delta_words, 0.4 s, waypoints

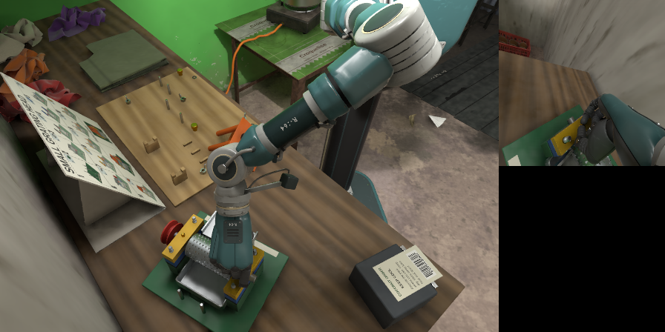R -23 656 282, 2 100 -3, -2 -3 -100, 0, tips 17 39 107, 18 57 108, 6 45 63, -10 43 56, -22 41 51. Base. Camera 1556, -1 77 64, 100 2 0

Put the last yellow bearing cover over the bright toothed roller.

R down 4 away 1 tipaway 0t503516490i503483486m500500501r500500500l500500500 B500500500
